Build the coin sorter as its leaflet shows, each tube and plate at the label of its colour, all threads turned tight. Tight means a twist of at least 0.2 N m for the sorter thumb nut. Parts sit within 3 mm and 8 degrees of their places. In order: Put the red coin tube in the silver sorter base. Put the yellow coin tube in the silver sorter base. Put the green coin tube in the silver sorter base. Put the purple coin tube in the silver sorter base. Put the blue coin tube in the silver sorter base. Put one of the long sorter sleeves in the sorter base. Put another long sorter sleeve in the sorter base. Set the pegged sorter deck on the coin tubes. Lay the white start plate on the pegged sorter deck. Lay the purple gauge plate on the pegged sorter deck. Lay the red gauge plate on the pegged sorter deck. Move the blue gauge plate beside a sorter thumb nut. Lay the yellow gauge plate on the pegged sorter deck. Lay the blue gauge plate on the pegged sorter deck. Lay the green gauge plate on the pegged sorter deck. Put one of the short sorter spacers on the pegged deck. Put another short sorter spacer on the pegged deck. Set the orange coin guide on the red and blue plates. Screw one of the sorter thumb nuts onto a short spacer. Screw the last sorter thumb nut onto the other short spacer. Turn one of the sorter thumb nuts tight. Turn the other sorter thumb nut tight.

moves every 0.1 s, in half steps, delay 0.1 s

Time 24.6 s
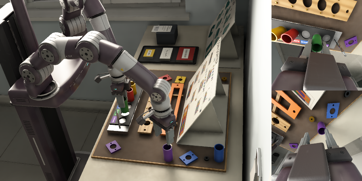C537 R498738484500600500562500422054e444644509 L456741548501600500475500403035e434626581

R500506493
R500500500 L498498503
hold
hold
hold
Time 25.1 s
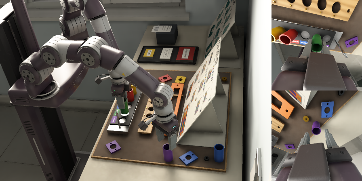C537 R499740481501600499562499422054e445647507 L456742548500600500475500403035e435627581

hold
R499498504
L499498504
R499496504
R498496503
hold
